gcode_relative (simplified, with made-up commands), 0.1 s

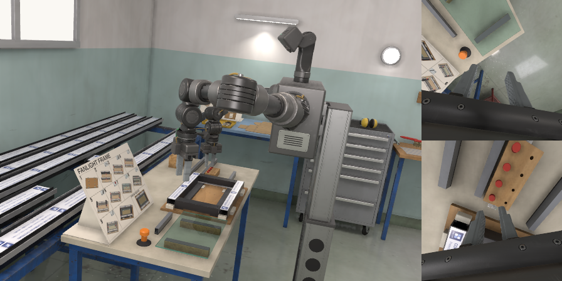R 465 -387 905, 0 1 -100, -81 -58 0, 25. L 393 441 1127, 1 0 -100, -65 76 0, 50. Base. Camera 64 1695 1593, 19 -95 -25, -97 -22 11

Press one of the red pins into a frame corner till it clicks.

T1 G91 G1 X1.5 Y-3.5 Z-0.6 A0.1 B0.0 C-1.9 S24.7
